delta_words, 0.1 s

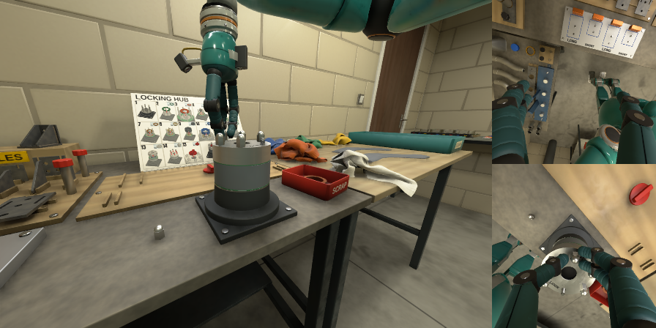R -44 18 313, 0 100 0, 19 0 98, 14, tips 0 -17 146, 12 14 146, -12 14 146. L -460 -243 -172, 0 100 0, 77 0 64, 126, tips 0 75 145, 12 -74 147, -12 -74 147. Base. Head -40 15. Camera 1020, 0 26 97, 100 0 0

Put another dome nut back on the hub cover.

R right 1 ccw 29 open 5t500498500i500503500m500503500 L right 0 B500500500
